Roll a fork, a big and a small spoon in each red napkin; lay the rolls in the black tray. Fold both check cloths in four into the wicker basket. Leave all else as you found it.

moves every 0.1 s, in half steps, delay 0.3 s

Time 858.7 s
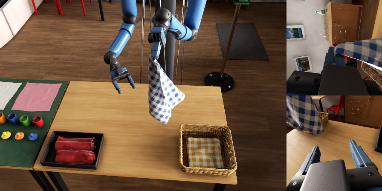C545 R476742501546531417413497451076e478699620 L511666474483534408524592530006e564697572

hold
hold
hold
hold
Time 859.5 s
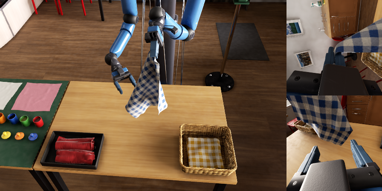C545 R477743503547530417413500450080e478699621 L511666474491537407528590533006e560696570

hold
hold
hold
hold
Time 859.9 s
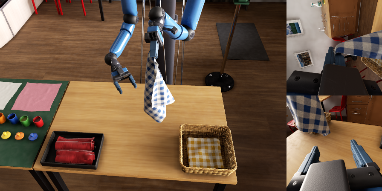C545 R477743503547530417413500450080e478699621 L511666474491537407528590533006e560696570

hold
hold
hold
hold
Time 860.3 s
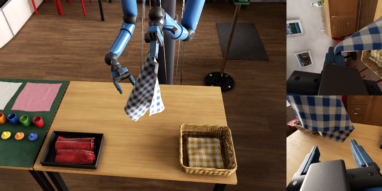C545 R477743503547530417413500450080e478699621 L511666474491537407528590533006e560696570

hold
hold
hold
hold
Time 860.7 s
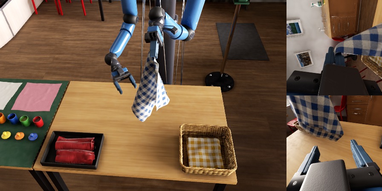C545 R477743503547530417413500450080e478699621 L511666474491537407528590533006e560696570

hold
hold
hold
hold
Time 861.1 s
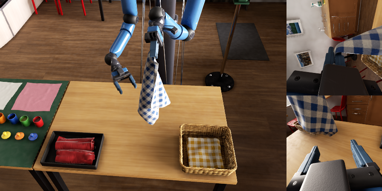C545 R477743503547530417413500450080e478699621 L511666474491537407528590533006e560696570

hold
hold
hold
hold
